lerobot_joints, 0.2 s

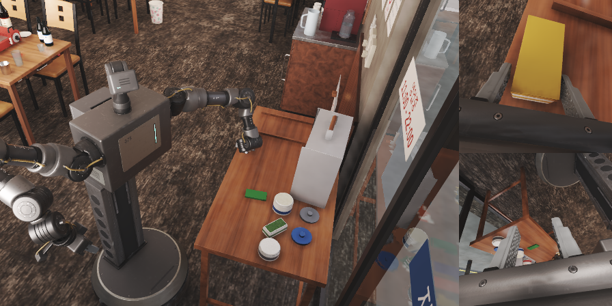R joints 9 134 -21 132 -31 45 -128, 301 -410 390, 0 44 -90, -100 1 0, 46. L joints 69 66 -130 89 -75 -39 63, 223 715 25, -30 71 -64, 92 39 0, 67. Torso joints 772. Base. Camera 1003 -757 1411, -39 64 -66, 82 57 7
{"right_j1.pos": 9.5, "right_j2.pos": 133.7, "right_j3.pos": -21.5, "right_j4.pos": 131.7, "right_j5.pos": -30.9, "right_j6.pos": 44.9, "right_j7.pos": -128.1, "right_grip.pos": 42, "left_j1.pos": 69.0, "left_j2.pos": 66.2, "left_j3.pos": -129.8, "left_j4.pos": 89.4, "left_j5.pos": -74.7, "left_j6.pos": -38.7, "left_j7.pos": 63.4, "left_grip.pos": 61, "t1.pos": 772.1, "forward.pos": 0.0, "left.pos": 0.0, "turn_left.pos": 0.0}

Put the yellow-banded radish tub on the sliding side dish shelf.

{"right_j1.pos": 9.5, "right_j2.pos": 133.7, "right_j3.pos": -21.6, "right_j4.pos": 131.8, "right_j5.pos": -30.9, "right_j6.pos": 44.9, "right_j7.pos": -128.1, "right_grip.pos": 42, "left_j1.pos": 69.0, "left_j2.pos": 66.2, "left_j3.pos": -129.8, "left_j4.pos": 89.5, "left_j5.pos": -74.8, "left_j6.pos": -38.7, "left_j7.pos": 63.5, "left_grip.pos": 25, "t1.pos": 772.1, "forward.pos": 0.0, "left.pos": 0.0, "turn_left.pos": 0.0}
